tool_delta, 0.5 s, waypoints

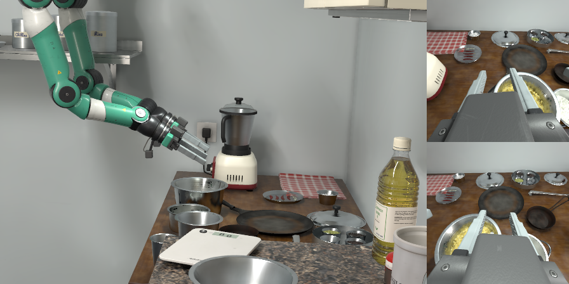R -16 469 2122, 87 50 2, -4 12 -99, 46. L -8 469 2295, 86 50 -11, -5 -12 -99, 46. Base. Camera 683, 1 19 98, 100 -4 0

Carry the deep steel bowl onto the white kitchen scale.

R428510542 L428491541500500500500
